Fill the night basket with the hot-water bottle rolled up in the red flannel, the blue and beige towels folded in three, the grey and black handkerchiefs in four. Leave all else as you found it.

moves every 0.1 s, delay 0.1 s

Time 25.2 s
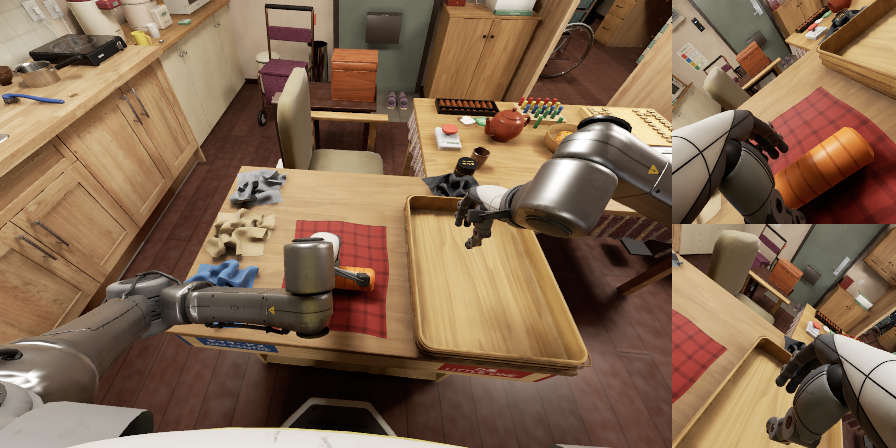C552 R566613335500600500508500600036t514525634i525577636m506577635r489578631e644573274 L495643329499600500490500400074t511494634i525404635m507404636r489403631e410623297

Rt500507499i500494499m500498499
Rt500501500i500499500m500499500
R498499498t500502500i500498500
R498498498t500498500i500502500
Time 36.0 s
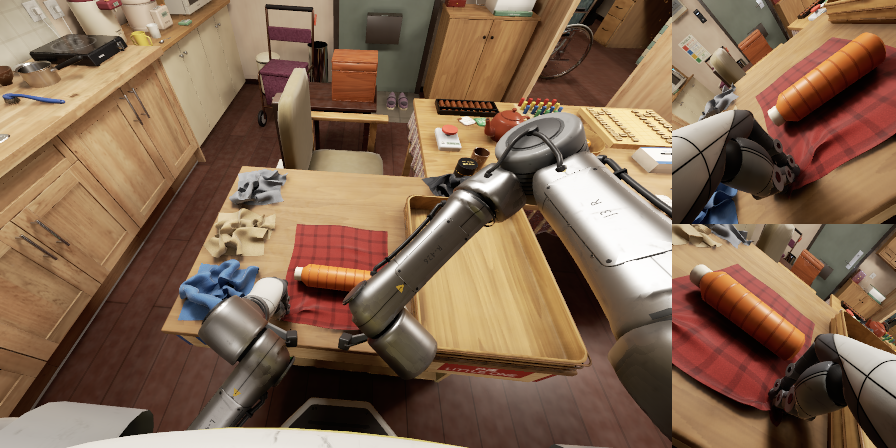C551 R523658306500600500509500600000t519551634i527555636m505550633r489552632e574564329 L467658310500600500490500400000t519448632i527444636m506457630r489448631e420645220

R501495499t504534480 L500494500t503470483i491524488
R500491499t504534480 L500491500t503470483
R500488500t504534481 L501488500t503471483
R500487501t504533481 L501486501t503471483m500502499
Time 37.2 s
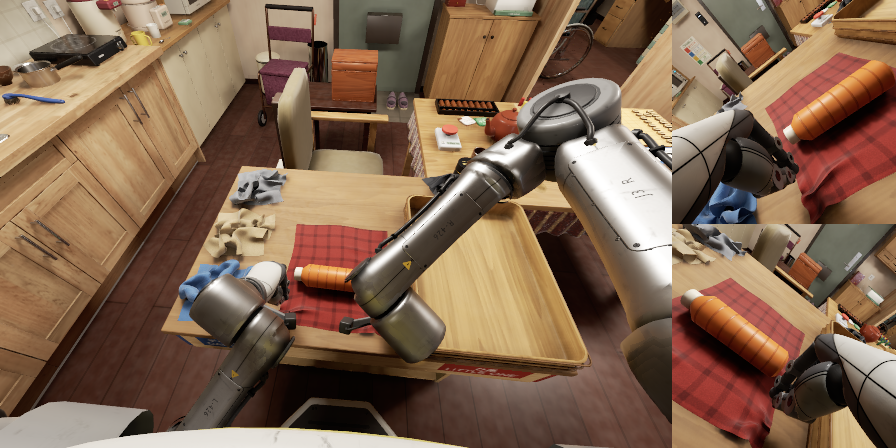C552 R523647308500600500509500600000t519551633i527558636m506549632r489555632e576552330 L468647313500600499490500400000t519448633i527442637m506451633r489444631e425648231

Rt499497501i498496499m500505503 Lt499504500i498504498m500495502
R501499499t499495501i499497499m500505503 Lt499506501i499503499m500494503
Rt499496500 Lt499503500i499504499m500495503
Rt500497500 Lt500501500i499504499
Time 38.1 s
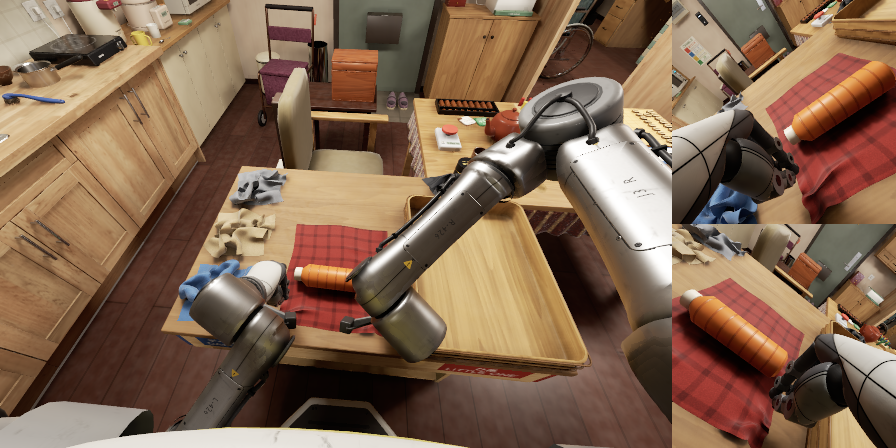C552 R523647308500600500509500600000t518548632i526557636m505552633r489556632e577552330 L468647313500600499490500401000t518451632i527442637m506449633r489444631e425648231

R500499499500496500500t495470501i500525501m500531502r500523500 L501499499500504500500t495531501i501472500m500467503r500472500e516502492
R500499499500495500500t496475500i500522499m500521500r500522499 L502499499501505500500t496525499i499479499m500479499r500481499e521502490
R499500499500493500500t498487499i498514498m500513498 L502500499501507500500t498514499i497488498m501487498r500489499e525502489
R499500499500492500500r500507499 L503501499500508500500t499505500r500494499e526501490
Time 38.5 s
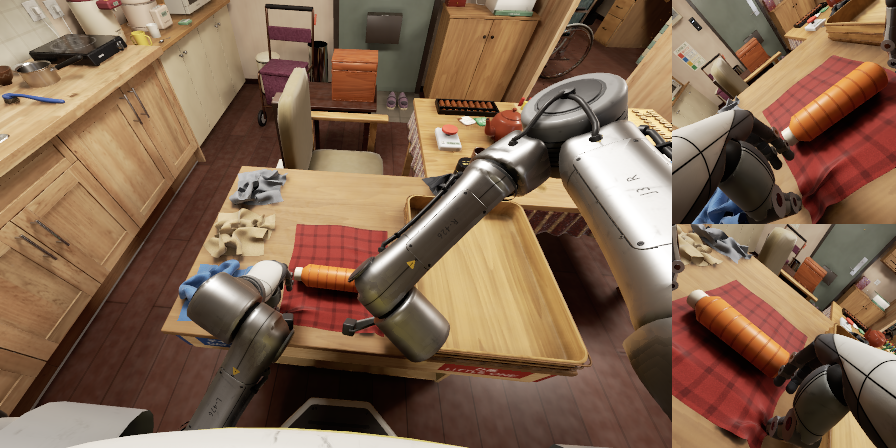C552 R523647308500600500503500600051t513517634i527583637m505583637r489583632e577550330 L468646313500600500483500401051t513483633i527415637m506417636r488418632e434648226

R499500499501492500500t500499500 L503501499500507500500i499498499r500496500e523499492
R499501499500492500500m501501500r500501500 L502501499501507500500i500500499e518499493
R499502499500492500500t500501501i500499500m501500500 L502502499501508500500e512500496
R499501500500492500500 L503502499500508500500t500499500i499501499e507500499
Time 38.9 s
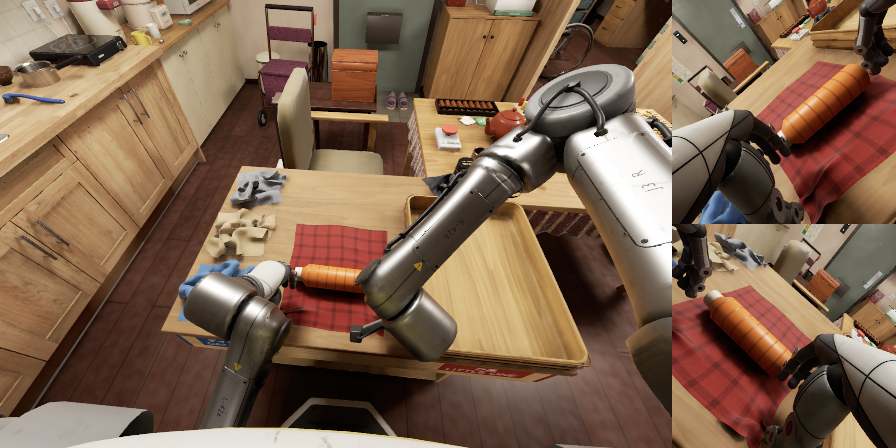C552 R523647308500600500490500600057t513514634i525587636m506587635r489587631e578548330 L469647313500600500471500404057t513486634i525413636m507413635r488413631e442648223

R499501500500492500500 L503502499500508500500i499501500
R499502500500492500500 L503502499500508500500
R499503499500492500500 L503503499500508500500
R499504500500492500500 L503504499500508500500e483501505
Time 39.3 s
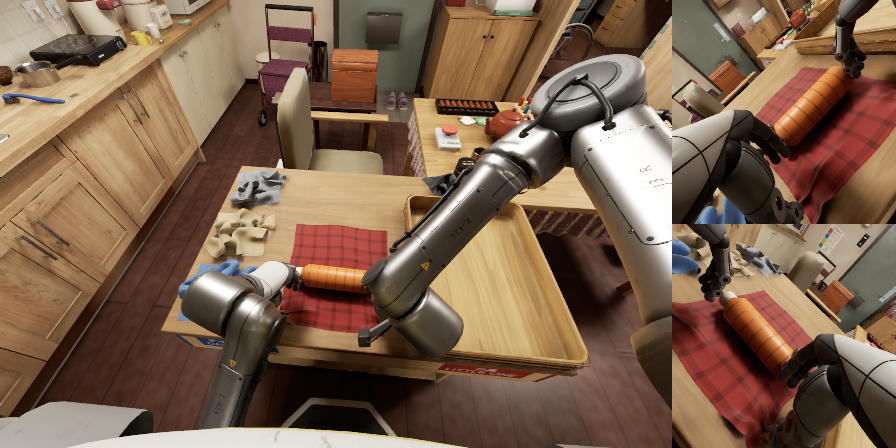C552 R522649309501600500478500598055t513515634i525586636m506587635r489587631e579546329 L471649313500600500460500408056t513486634i525413635m507413635r488413631e440648224

R499505500500492500500 L503506500501508500500e477500506
R499507501500492500500 L503508501500507500500e477499506
R499509501500494501500 L502508501500506500500e479499505
R499508501500495501500 L502507500500505500500e480498505
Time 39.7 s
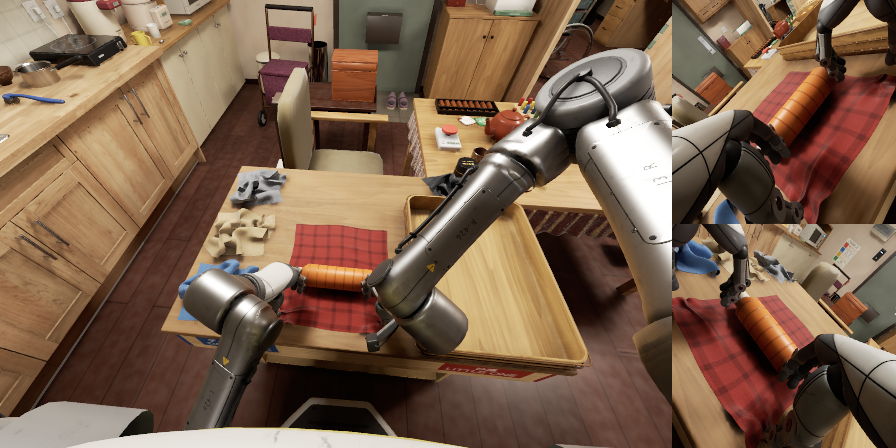C552 R522651309501600500466500594055t513515634i525586636m506586635r489587631e580546329 L472652313500600500450500414056t513485634i525414635m507413635r488413631e430648226

R499506500500496500500 L502505499500504500500e482498505
R499504499500497500500 L501503500e485498505
Rm500502500 L501502500500501499500
hold
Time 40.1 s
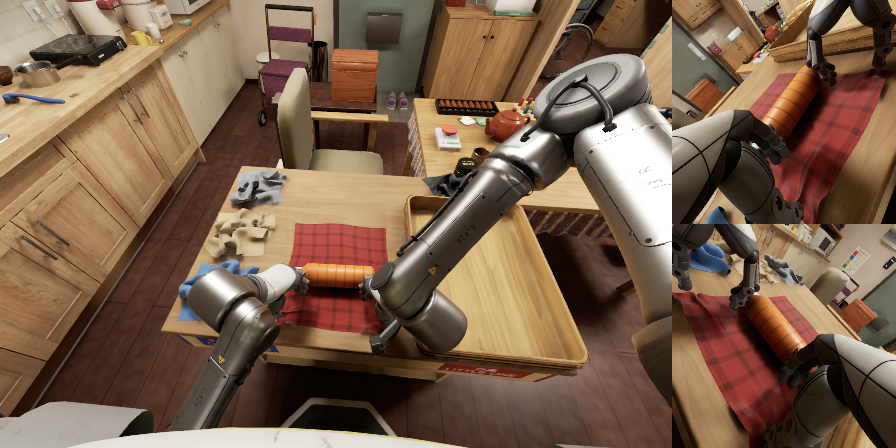C552 R521654309500600500461500592055t513515634i525586636m507586635r489587631e580546329 L473654314500600500446500416056t513485634i525414635m507414635r488413631e424647227

hold
hold
R500501500 L501501500
R499503500 L501503500
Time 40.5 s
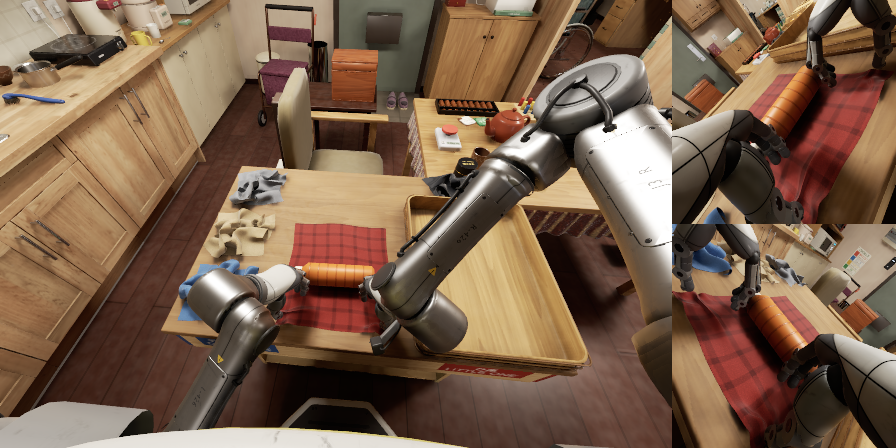C552 R521654310500600500462500592055t513515634i525586636m507587635r489587631e580547329 L473654314500600500445500416056t513485634i525414635m507414635r488413631e424647227

R499505500 L501505500
R500506500 L502506500
R500506500 L501506500
R500505500 L501506500m500498501
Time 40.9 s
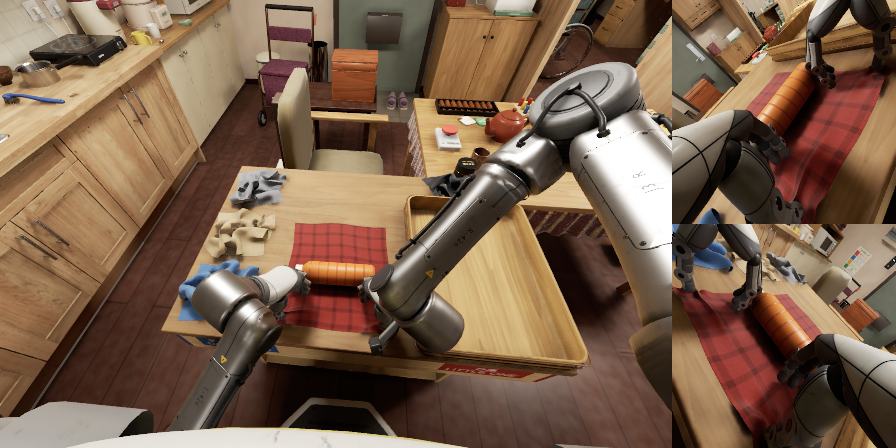C552 R521657310500600500461500592056t513515634i525586636m507587635r489587631e579549329 L473657314500600500445500416056t513485634i525414635m507414635r488413631e424647226

R500504499 L500505500
R500503499m500500501 L500503499
L500501499
hold
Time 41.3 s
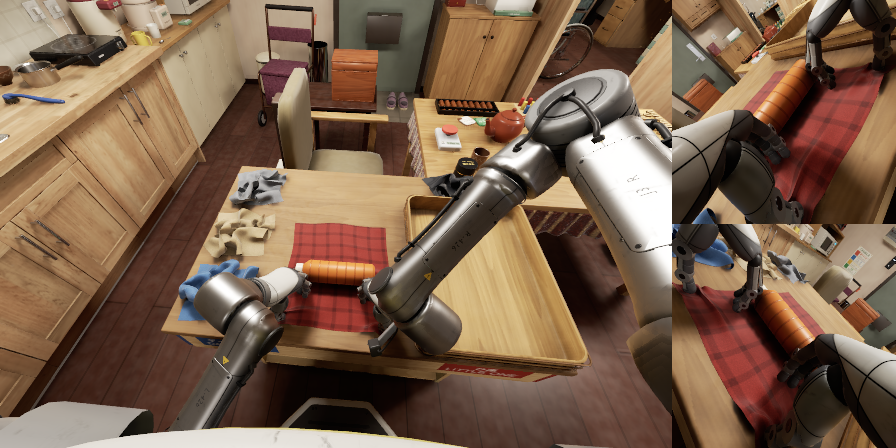C551 R521658310500600500461500592055t513515634i525586636m507587636r489587631e579550329 L473658314501600501445501416056t513485634i525414635m507413636r488413631e424647225

hold
R501501499t501504500i500496500m500496500r500496500 Lt501496500i500504500m500504500r500504500
R501502499t501505500i500494500m500494500r500495500 L500502500t501495500i500505500m500505500r500505500
Ri500494500r500495500 Li500505500m500505500r500505500
R500502499t501505500i500493500m500494500r500495500 Lt501496500i500505500m500505500r500505500
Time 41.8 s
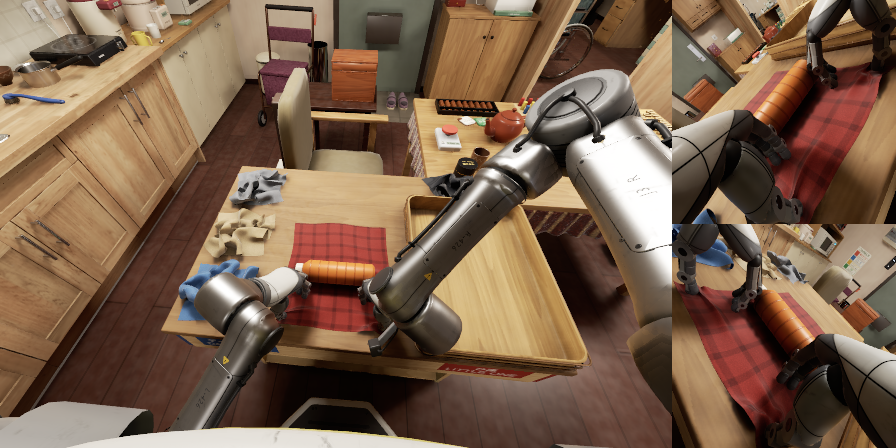C551 R521658310500600501461499592048t513518634i525582636m507582636r489583631e579550329 L473658315501600501445501416049t513482634i525417636m507417635r488418631e424647225

Rt501505500i500493500m500494500r500495500 Li500505500m500505500r500505500
Rt501505500i500492500m500494500r500495500 Lt501496500i500505500m500505500r500505500
Rt501505499i499492499m500494499r500495500 Lt501496500i500506500m500505500r500505500
Rt501505500i499496499m500494500r500495500 Li500506500m500505500r500505500
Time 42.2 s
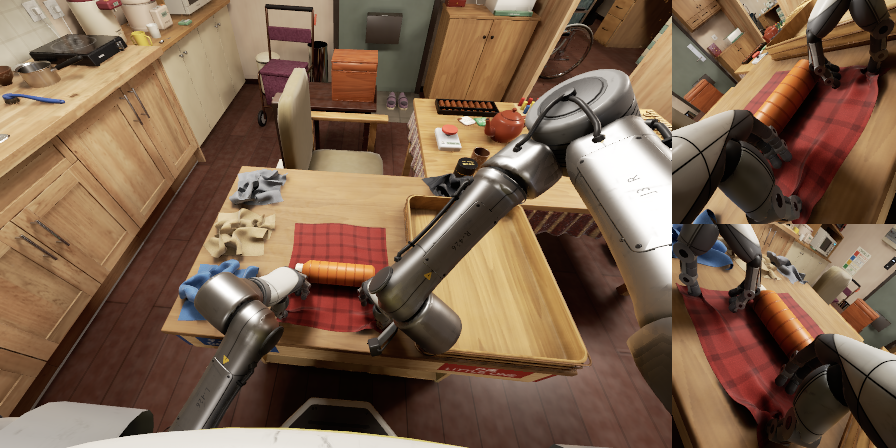C552 R521658310500600501462499592037t514523634i525578636m507575635r489576631e579550329 L474658315501600501445501416041t514478634i525421636m507422635r489424631e424647225

Rt501505500m500495500r500495500 Lt501496501i500506500m500505500r500505500
Rm500495500r500495500 Li500502500m500505500r500505500
Rt501505500m500494500r500495500 Lt501496500i500502499m500505500r500505500
Rt501505500i500498500m500495500r500495500 Lt501494500m500505500r500505500
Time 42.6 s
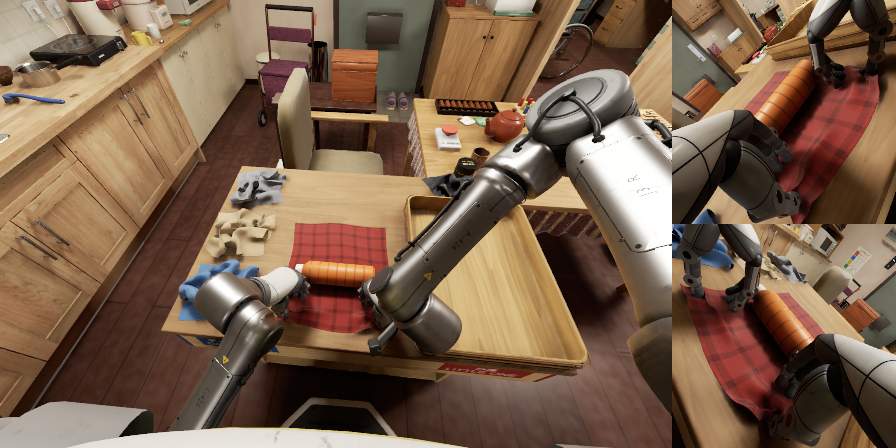C551 R521658310500600500461500592030t515527634i525578636m507568636r489570631e579550329 L473658315501600501445501416034t514475635i525422636m507428635r489431631e424647226

Rt501506500m500494500r500495500 Lt501494500m500505500r500505500
Rt501505500m500494500r500495500 Lt501494500m500505500r500505500
Rt501505500m500494500r500495500 Lt501493500m500505500r500505500
Rt501505500m500494500r500495500 Lt501492499m500506500r500505500
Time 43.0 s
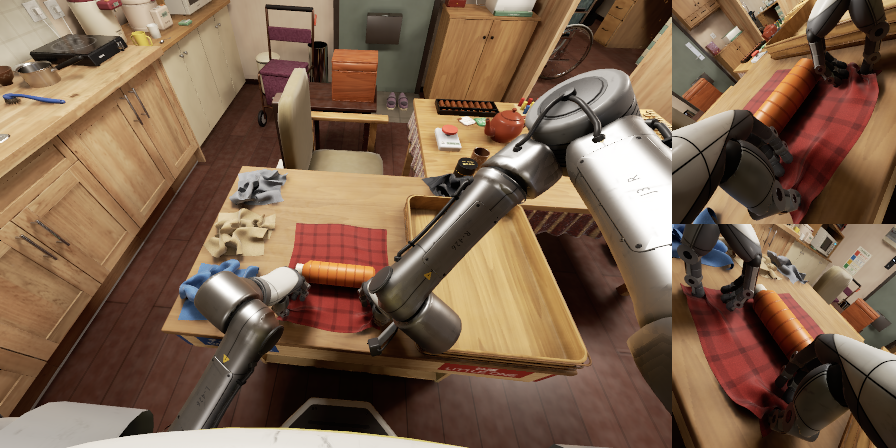C551 R521658310500600500461500592021t516532635i525576636m507562636r489563631e579550330 L473658315500600500445500416028t515473635i525424635m507435636r489437632e424647226

Rt501505500m500494500r500495500 L501502499t502491499m500506500r500505500
Rt501505500m500499500r500495500 Lt502491499m500506500r500506500
Rt501505500r500494500 Lm500506499r500506500
R501502498t501505500r500494500 L500501499t501494500m500506500r500506500
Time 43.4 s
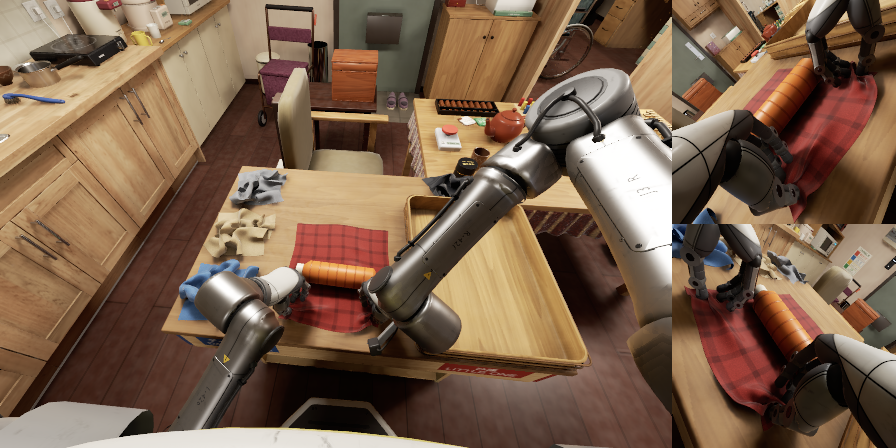C551 R521658310500600500461500592014t516538635i525576636m507560636r489556632e579550329 L473658314500600500445500416017t516466635i525424635m507442635r489444632e424647226

R501501499t501506500r500495500 Lt501494500m500505500
Rt501506500 L500502500t501493500m500505500
R501502499t501505500 Lt501492499
Rt501506499m500500499 Lt502491499
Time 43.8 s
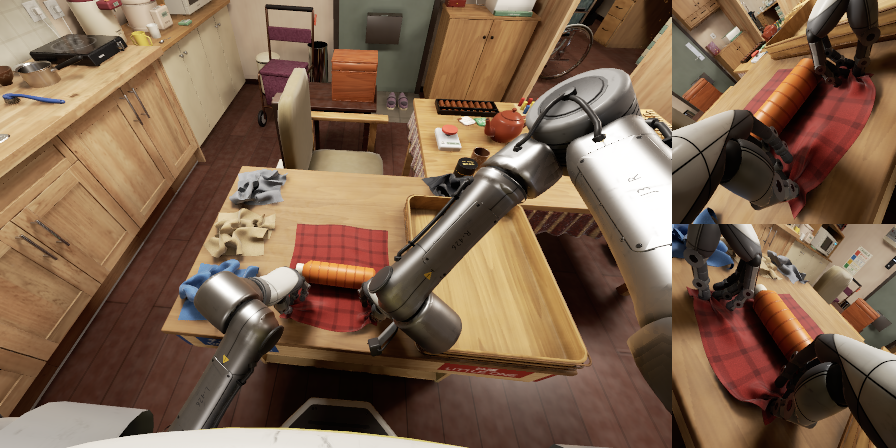C551 R521658310500600500461500592008t517544635i525576636m507560636r489552632e579550330 L473658315500600500445500416011t516462635i525424635m507448636r489448632e424647226

Rt501506499 L501502500t502491499
Rt501508497i499494498m500496498r500509500 L501501499t502491499
R500502499t502520491i499486496m499492497 Lt502490499
Rt504531483i498479494m499488495 L500502499t502488497i499503500m499504498r500493500
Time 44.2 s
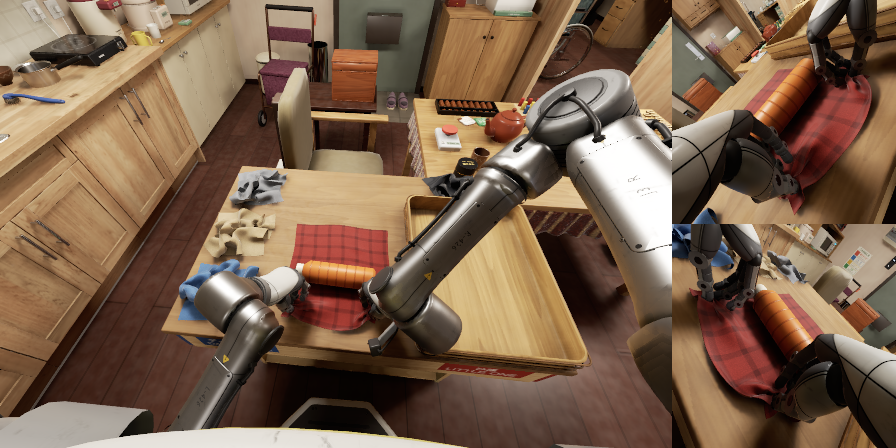C552 R521658310500600500461500592000t519550633i524569634m507561635r489558632e579550329 L473658314500600500445500416008t517459636i525424635m507446637r489448632e424647226

R501502499t504532482i498483495m499487495r500503500 Lt503474490i499512498m499509496r500494500
Rt503530483 Lt505461481i498519495m499513493r500496500
Rt503529483 Lt506459478i498518494m499515492
Rt503529482 L501502500t505462479i499510496r500501500
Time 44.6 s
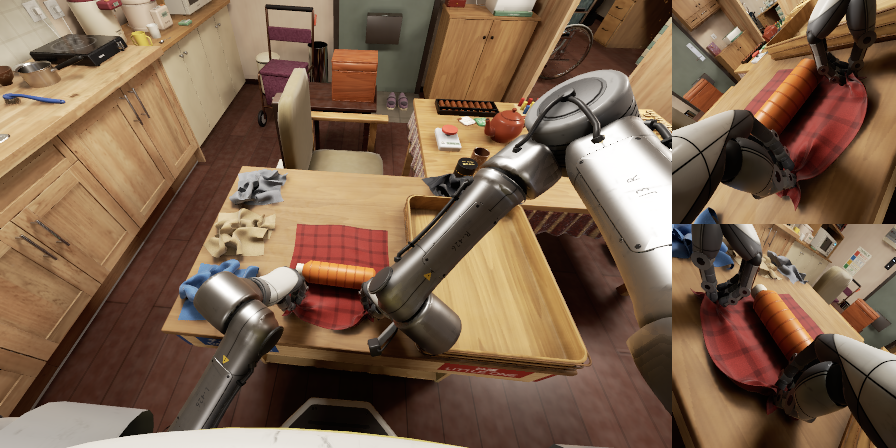C551 R521658310500600501461499592000t519553632i524567634m506561635r489561632e579550330 L473658315500600500445501416000t518451634i523439632m507444637r489443632e424647226

Rt503529482m500487494 Lt504465480
Rt503529483r500499500 L500501499t503472483
Rt503529483 Lt502476485m500503498
R501501498t503529483 L500500499t502477485
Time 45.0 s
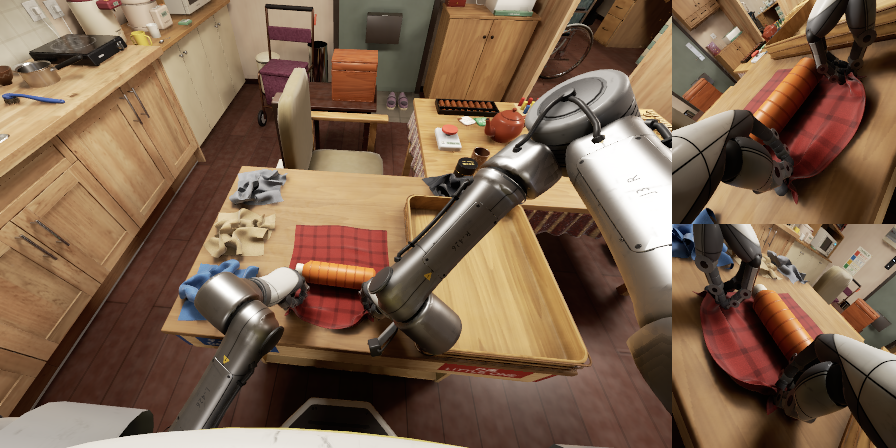C552 R521658310500600501461499592000t519553632i524567634m507561635r489560632e579550329 L473658314500600500445500416000t520441630i525432634m505459629r489443632e424647225

Rt503529483 L500501499t502476485
R501502499t503529483 L500502499t502476485
Rt503529483 L500503499t502476485
Rt503529483 Lt502476485
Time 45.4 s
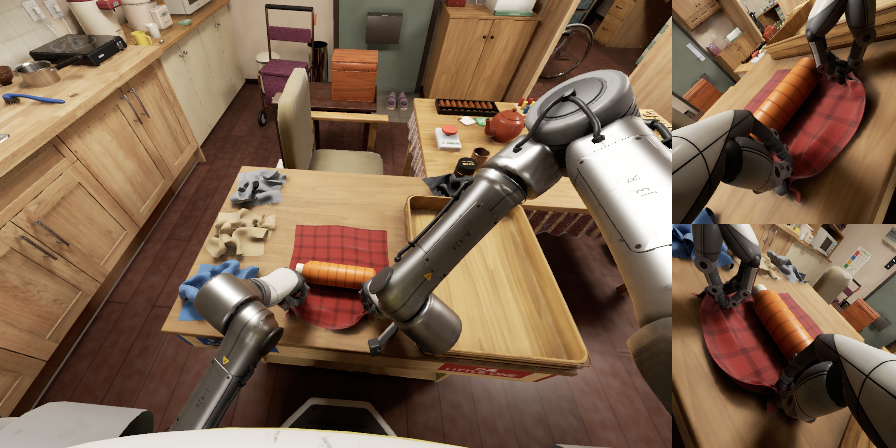C551 R521658310500600501461499592000t519553632i524567634m507561635r489560632e579550329 L473659314501600501445501416000t520441630i525432633m505459630r489444632e424647225

Rt503529483 L500502499t502476485
Rt503529483 Lt502477485
Rt503529483 Lt502477485
Rt503529483 Lt502477486
Rt503529483 Lt502477486
Rt503529483 Lt502477486
Rt503529483 Lt502476485
Rt503529483 Lt502476485
Rt503529483 Lt502476485
Rt503529483 Lt502477485
Rt503529483 Lt502477485
Rt503529483 Lt502476485
Rt503529483 Lt502477486
Rt503529483 Lt502477486
Rt503529483 Lt502477486
Rt503529483 Lt502476485
Rt503529483 Lt502476485
R501500499t503529483 L500501499t502477485
R501499499t503529483 L500499499t502477485
R501496499t503529483 L500496500t502477485
R502493499t503529483 L500493500t502477486i498515495
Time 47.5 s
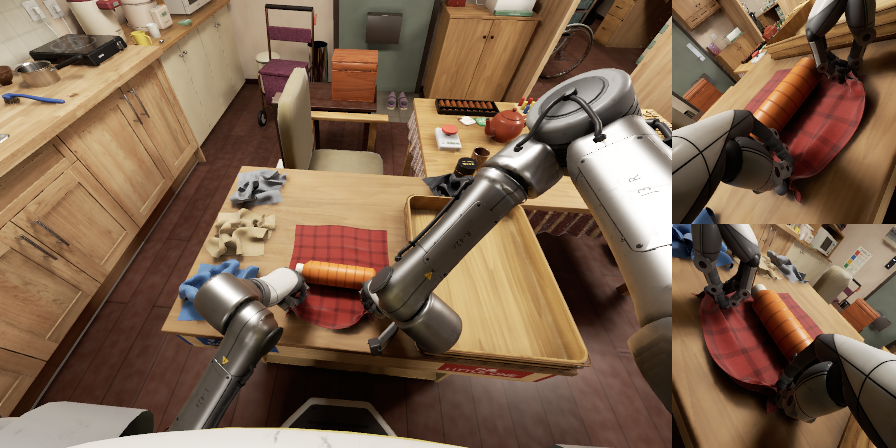C552 R521657310500600500461500592000t519553632i524567634m507561635r489560632e580549329 L473658314500600500445500416000t520440630i525431634m506458630r489444632e424647225

R502490499t503529483 L499490500t502477486
R502489499t503529483 L498488499t502477486
R503488500500501500500t503529483 L498487500t502477486
R503487501500502500500t503529483 L498487502500499501500t502477485
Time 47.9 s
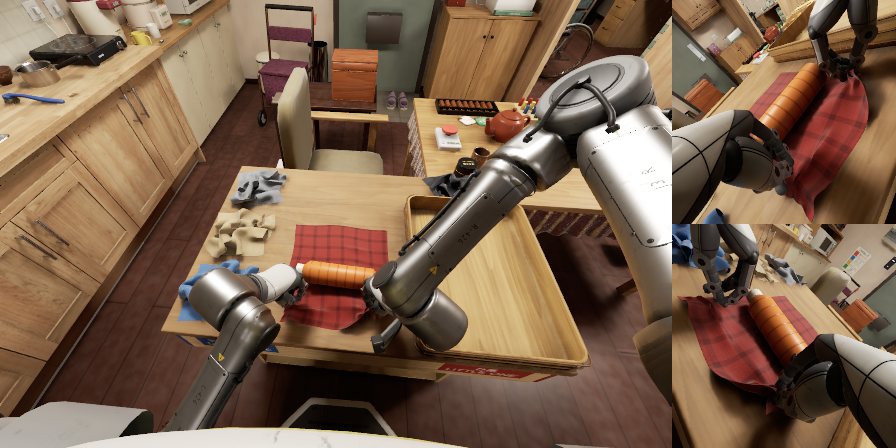C552 R522653310500600500462500593000t519553632i524567634m507561635r489560632e581545329 L472653315500600500445500416000t520440630i525431634m506458630r489444632e424647228

R503487501500503500500t503529483 L498487502500497501500t502478485m500498500
R503488502500504500500t503529483 L498488502500496500500t502478485m500497500e500501513
R504490501500504499500t503529483 L498489503500496500500t502479486
R503491501500504499500t503529483 L497491503500496500500t501482489i498513496m500497502e508502509
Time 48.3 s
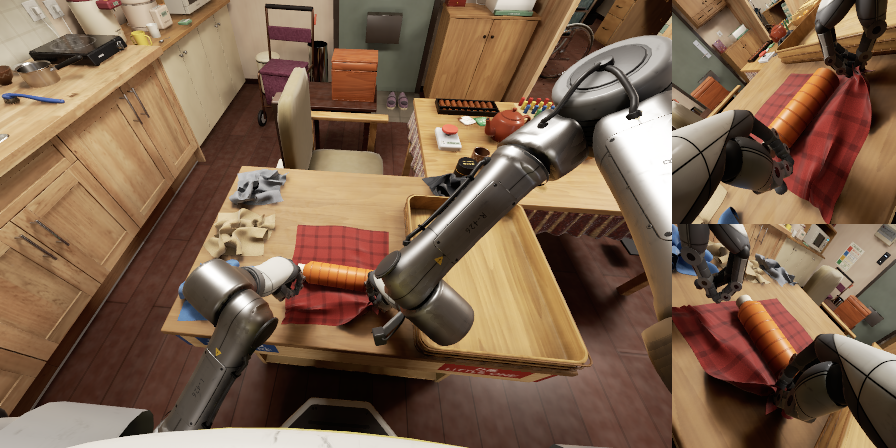C552 R523648311500600500467500594000t519553632i524567634m507561635r489560632e582540328 L471648316500600500450500414000t521440629i525431634m505457629r489444632e424648233

R502493501500504500500t503529483 L498493502500496501500t502490494i499508498m501495503e515502504
R502495501500503500500t503529483 L499495501500497501500t500498498i499503500m501493504e516502502
R502497500t503529483 L500497500t499506501i500498501m501492504e511501502
Rt503529483 Lt498511503i500495502m500493504e505500502
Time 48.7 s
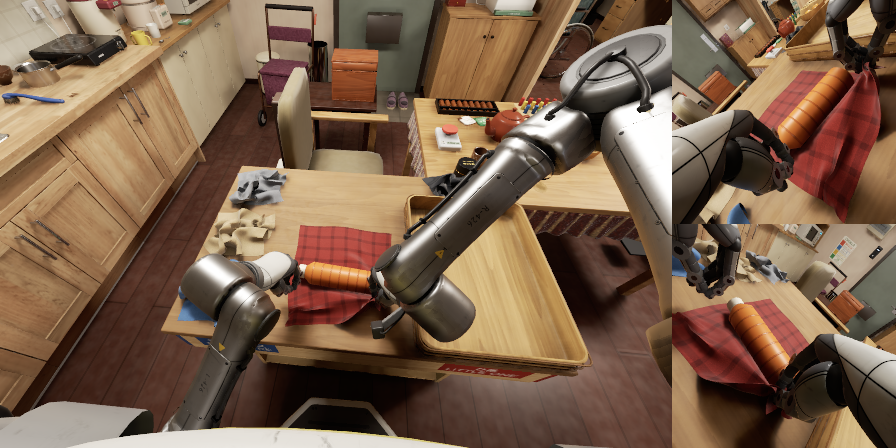C552 R524646312501600500471500596000t519553632i524567634m507561635r489560632e583539328 L471646317499600500453500411000t520442630i525430635m506452632r489444632e430648234

Rt503529483 L500499499i500496501
Rt503529483 Li500498500m500496502
Rt503529483 Lt498512503i500502500m501495502r500501500
Rt503529483 Lt498513503i500500501m501497501
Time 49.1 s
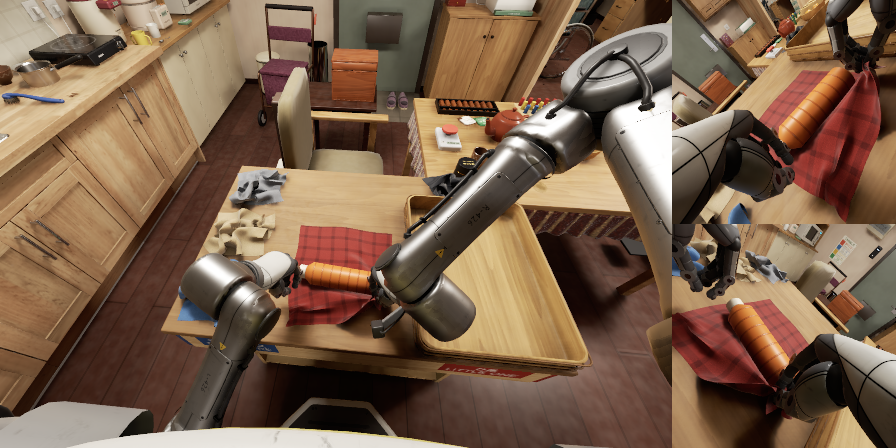C552 R524646312501600500471500596000t519553632i524567634m507561635r489560632e583539328 L471646317499600500453500412000t519449631i525427635m506450634r489444632e430648234

Rt503529483 Lt496521505i499490503m500503493r500505496
Rt503529483 Lt494533505i497476502m499509476r500516481
Rt503529483 Lt492549502i494468499m499506459r501518459
Rt503529483 Lt494541497i495474496m500500462r500507451
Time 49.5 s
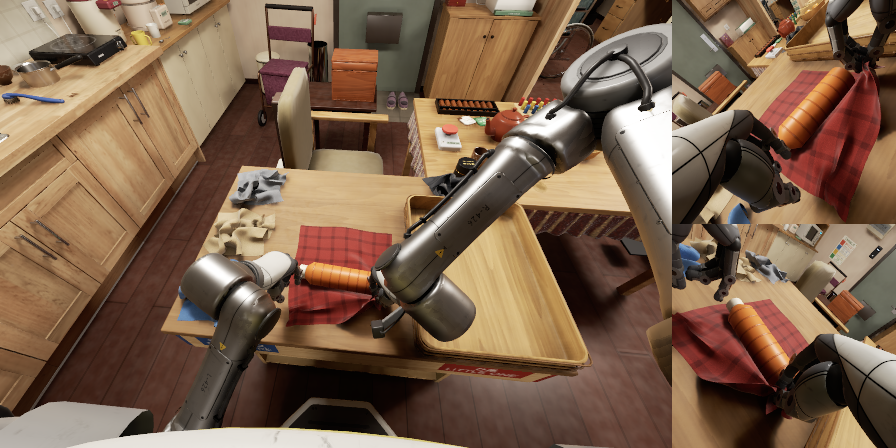C552 R524646312501600500471500596000t519553632i524567634m507561635r489560632e583539328 L471646317499600500453500412038t513485637i522402638m505459606r489462608e430648234

Rt503529483 Li495485496m501494476r500496464
Rt503529483 Lt499512497i497494498m501496490r500494484
Rt503529483 Lm501498496r500497495
Rt503529483
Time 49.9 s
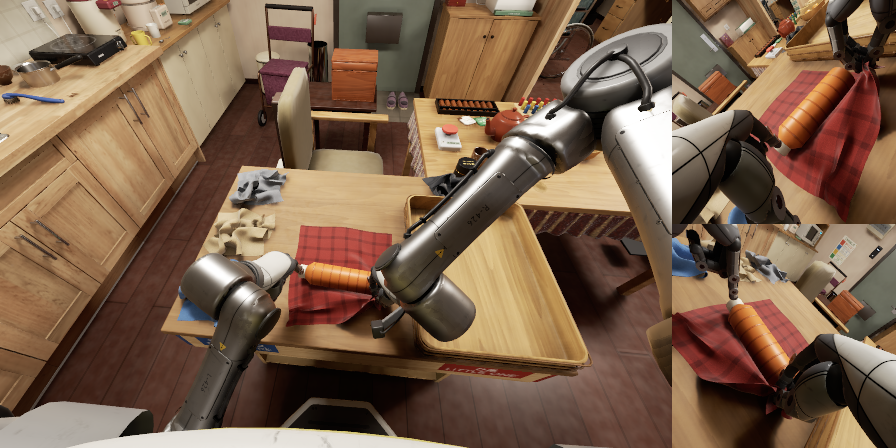C552 R524646312501600500471500596000t519553632i524567634m507561635r489560632e583539328 L471646317499600500453500412075t509511633i517388634m506453581r489457572e430648234

Rt503529483 Lt501494501i499504501
Rt503529483 L501499498t502490501i500508501
Rt503529483 L503499498t502488501i500510501
Rt503529483 L504500498500501500500t502489500i500509500
Rt503529483 L504500497500502500500t502490500i500509500
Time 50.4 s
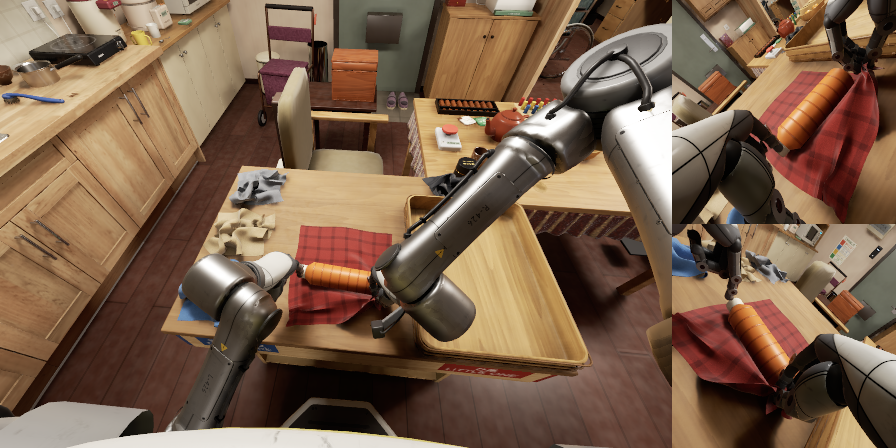C552 R524646312501600500471500596000t519553632i524567634m507561635r489560632e583539328 L472646317499600500453500412055t511497634i517400636m506453581r489457571e431648234

Rt503529483 L505500497500502499500t502490500i500510500e496499502
Rt503529483 L505500497500502499500t502490500i500510500e492499504
Rt503529483 L505501497500502500500t500499500i499500500e490499505
Rt503529483 L506501497500502500500t500490499i500509499m500500498r500500499e490498505
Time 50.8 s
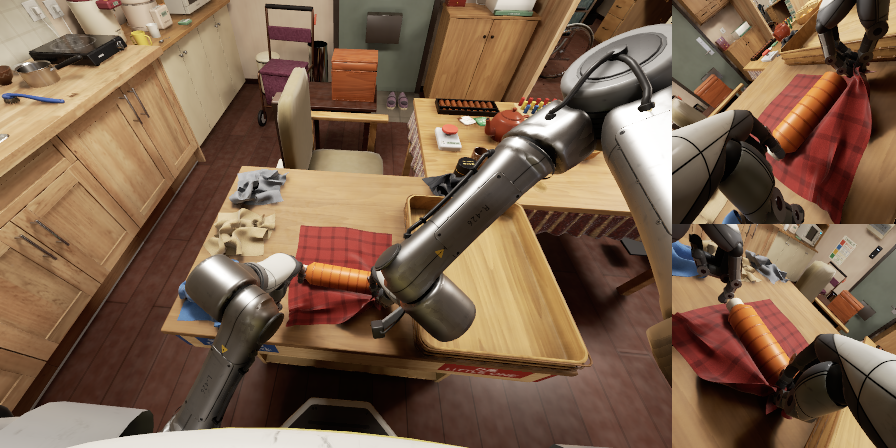C552 R524646312501600500471500596000t519553632i524567634m507561635r489560632e583539328 L474647316500600500450500413039t512487634i516410636m506453581r489457571e428648235

Rt503529483 L505502497500502499500t500501500i500501500m500500499r501500500e489498504
Rt503529483 L505502496500502499500t500498500i500503500e491499503
Rt503529483 L505503496t500495500i501508500e496499501
Rt503529483 L505503497500501500500t501480497i502523496m500500497r500500497e500499499
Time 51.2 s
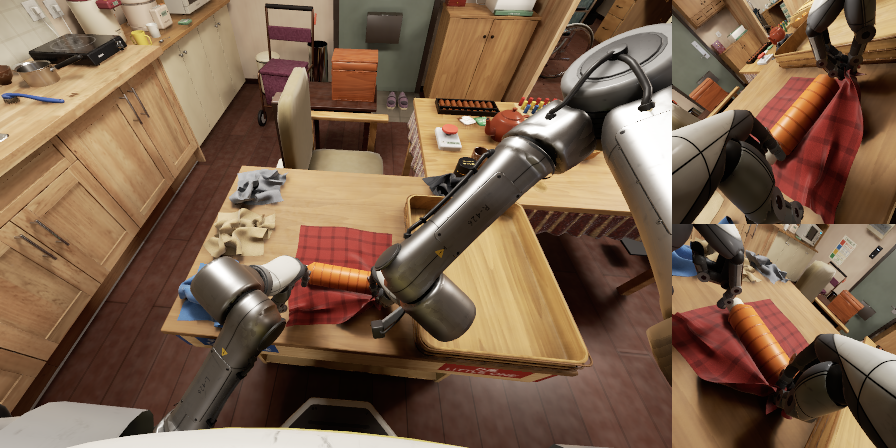C552 R524646312501600500471500596000t519553632i524567634m507561635r489560632e583539328 L476648315500600500448500415033t513483634i516416636m507453580r490457571e424648235

Rt503529483 L505503497500502500500t500502500i500499500m500500501r499500500
Rt503529483 L504503498t499505501i499492501
Rt503529483 L503504498500501500500t499509501i499488501
Rt503529483 L503505498
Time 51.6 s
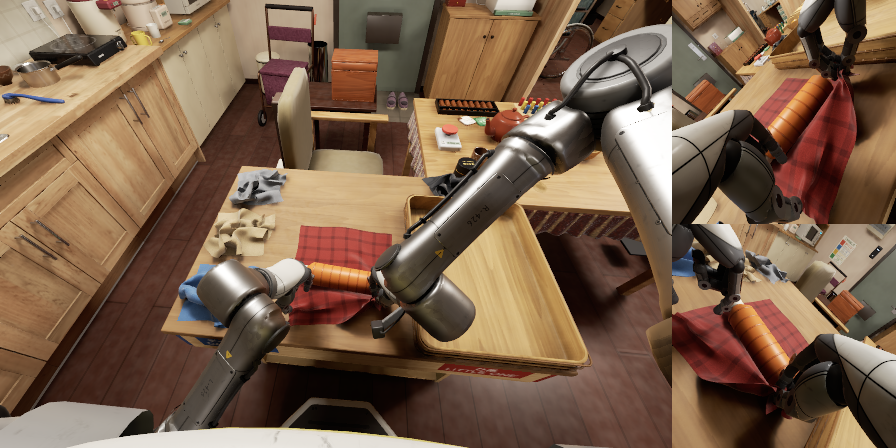C552 R524646312501600500471500596000t519553632i524567634m507561635r489560632e583539328 L478650314500600499446499416031t513482634i516416636m507453580r489457571e424648234

Rt503529483 L502505498
Rt503529483 L502505498500501500500
Rt503529483 L502505498
Rt503529483 L502504499
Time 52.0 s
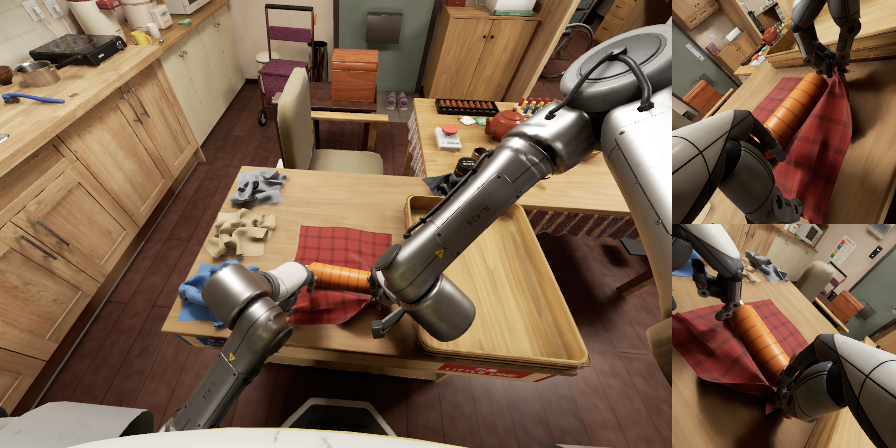C552 R524646312501600500471500596000t519553632i524567634m507561635r489560632e583539328 L479652314500600499445499416032t513482634i516415635m507453580r489457571e424648233

Rt503529483 L501503499
Rt503529483 L501503499
Rt503529483
Rt503529483 L500501499
